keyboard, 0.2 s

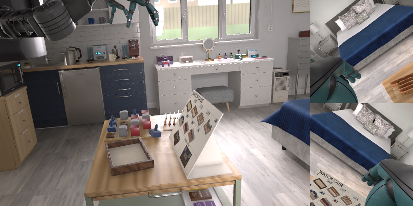R -53 -28 1134, 0 100 0, 100 0 10, 96, tips 15 -12 123, 21 106 124, 4 106 125, -13 107 122. L -213 -63 1690, 0 100 0, -100 0 -10, 96, tips 15 12 123, 21 -106 124, 4 -106 125, -13 -107 122. Base. Camera 590, -2 28 96, 100 7 0

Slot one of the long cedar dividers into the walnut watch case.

B 4 0 -1.2
